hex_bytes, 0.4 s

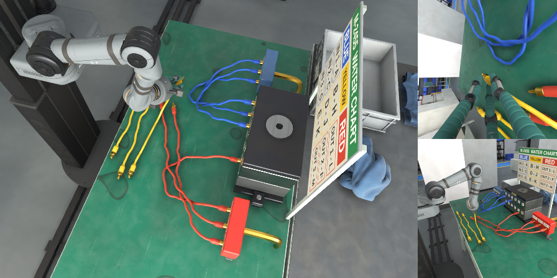R -71 1016 817, 40 58 71, 61 41 -68, 21. Base. Camera 1081, 5 88 48, 100 -6 0

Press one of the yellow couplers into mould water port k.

9E4A2D5A059E9709F7EB6800800800
